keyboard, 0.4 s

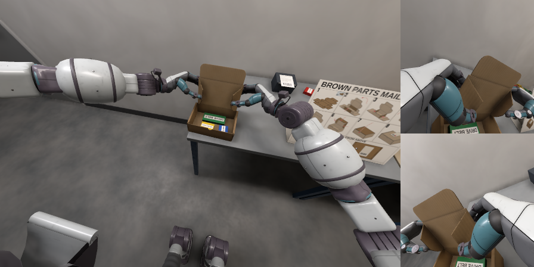R 169 437 482, -87 43 25, 28 0 96, 47, tips 21 21 153, 30 90 154, 6 87 155. L 3 436 528, 87 43 -25, -28 0 -96, 47, tips 21 -21 153, 30 -89 155, 6 -88 154. Base. Camera 1380, 0 84 54, 100 0 0

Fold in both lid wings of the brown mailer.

R> a9 f1 w6 i1 j3 x6 index 0 -5 0 middle 0 -6 0 L> d11 f1 k1 l3 x4 thumb 0 -3 0 index 0 -2 0 middle 0 5 0
